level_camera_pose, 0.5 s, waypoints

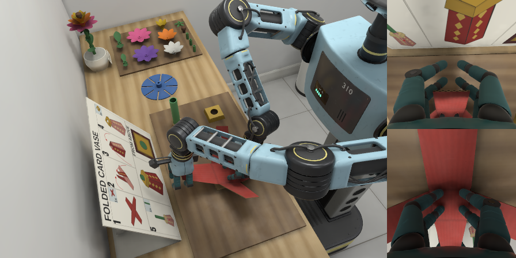R 69 844 487, -36 93 -11, 28 -1 -96, 27, tips 18 -22 131, 19 22 131, -19 22 131, -19 -22 131. L -102 808 442, -16 99 -5, -28 0 96, 16, tips 19 18 130, 19 -15 129, -19 -15 129, -19 15 129. Base. Camera 882, -6 78 62, 100 7 0
R517711372464593489528499404027t500500500i500500500m500500500r500500500 L474702361484599495472500596016t500500500i500500500m500500500r500500500 B500500500

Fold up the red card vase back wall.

R517711372464593489528500404028i500501501 L483688363490599497473500596028t500504502i500493502m500493502r500507502
